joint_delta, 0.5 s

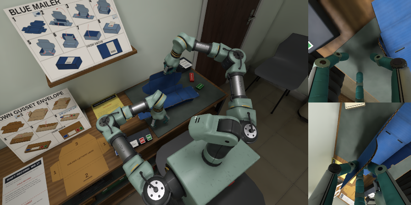R joints 117 39 -97 84 -104 97 22, 593 -200 238, 29 21 -93, -95 12 -27, 0, tips 0 -10 146, 5 3 145, -4 3 146. L joints 89 13 -84 112 -132 119 51, 407 -12 48, 5 0 -100, 99 -13 5, 57, tips 0 36 146, 32 -18 147, -32 -18 147. Torso joints 285. Base. Camera -42 234 862, 57 -29 -77, -52 -85 -6

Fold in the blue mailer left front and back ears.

R495501499506496494508542t500529479i467480465m535480463 L515473489419441472456443t500462485i457524477m542524477 T503 B500500500
